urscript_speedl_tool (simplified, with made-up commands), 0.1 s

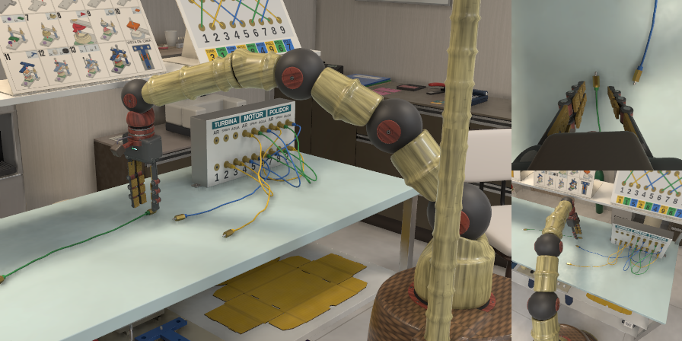R -276 604 1637, 1 99 10, 82 5 -57, 44. Base. Camera 1467, 0 30 95, 100 0 0

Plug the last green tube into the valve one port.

speedl(in_tool([-0.004, -0.012, 0.047, -0.09, -0.03, 0.02]), a=5)
rq_move(208)
set_base([0.000, 0.000, 0.00])
